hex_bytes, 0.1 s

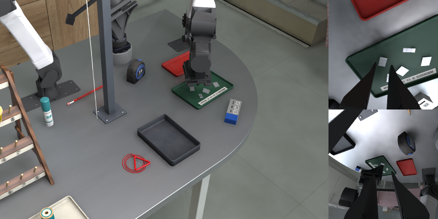R -108 653 1042, 48 88 -2, -40 23 89, 30. L 132 833 1065, 1 100 1, 100 -1 10, 26. Camera 866, 3 67 74, 100 -4 0

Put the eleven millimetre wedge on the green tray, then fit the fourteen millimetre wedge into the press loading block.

8018008008008008009888007FF800800800800B44
